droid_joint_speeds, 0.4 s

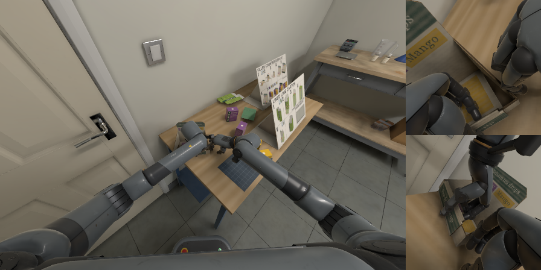R joints 14 39 -36 106 50 -41 -14, 557 -92 29, 17 20 -96, 61 75 26, 23, tips 17 26 124, 25 62 123, 6 68 124, -14 68 121. L joints 34 15 -48 85 18 -83 59, 563 11 11, -28 -4 -96, -96 -7 28, 7, tips 14 -24 124, 24 -49 118, 6 -45 64, -14 -42 57. Torso joints 686. Base. Camera 125 -4 639, 67 -3 -75, -4 -100 0

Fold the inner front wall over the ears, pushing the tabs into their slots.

[0.00, 0.00, 0.00, -0.01, 0.00, 0.00, 0.00, 0.68, 0.000, 0.000, 0.000, 0.001, 0.011, 0.000, 0.000, 0.000, 0.000, 0.000, 0.000, 0.000, 0.00, 0.00, 0.00, -0.01, 0.00, 0.00, 0.00, 1.00, 0.000, 0.000, 0.000, 0.000, 0.000, 0.000, 0.000, 0.000, 0.000, 0.000, 0.000, 0.000, 0.000, 0.000, 0.000, 0.002]
